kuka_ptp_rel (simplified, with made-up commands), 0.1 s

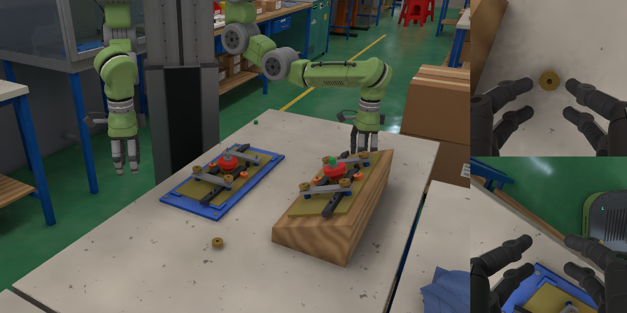R joints -3 -10 68 54 120 148 -55, 507 -177 101, -1 0 -100, -100 4 1, 34, tips 19 -25 147, 18 25 147, -18 26 147, -18 -25 147. L joints 42 -2 58 44 44 -125 -11, 422 506 28, 0 0 -100, -98 22 0, 35, tips 19 26 147, 18 -25 147, -18 -25 146, -18 26 147. Torso joints 708. Base. Camera 1471 -79 598, -88 16 -45, 18 98 0

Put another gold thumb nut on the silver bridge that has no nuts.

R: PTP_REL {A1 1.52, A2 6.83, A3 -5.69, A4 -3.25, A5 3.22, A6 -4.39, A7 -0.85}
R: GRIP(34.8)
L: PTP_REL {A1 0.02, A2 0.13, A3 -0.54, A4 -0.01, A5 -0.40, A6 0.70, A7 -0.44}
L: GRIP(27.6)
L: SET_thumb({thumb_x 0.0, thumb_y -4.5, thumb_z 0.0})
L: SET_index({index_x 0.0, index_y 4.7, index_z 0.0})
L: SET_middle({middle_x 0.0, middle_y 4.0, middle_z 0.0})
L: SET_ring({ring_x 0.0, ring_y -4.6, ring_z 0.0})
